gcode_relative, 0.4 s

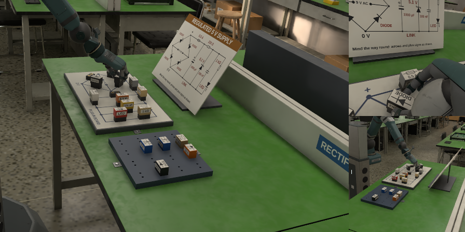R 174 -539 39, 44 -16 -88, -43 -90 -5, 14, tips 17 28 123, 15 69 125, 6 45 63. Base. Camera -1409 -562 664, 89 -12 -44, -8 -99 10

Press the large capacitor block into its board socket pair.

G91 G1 X-24.8 Y-11.6 Z30.3 A-0.5 B4.5 C2.1 S18.0
M100 (thumb) -1.3 -5.3 1.5
M100 (index) 0.1 2.8 0.1
M100 (middle) 0.0 -1.5 4.3
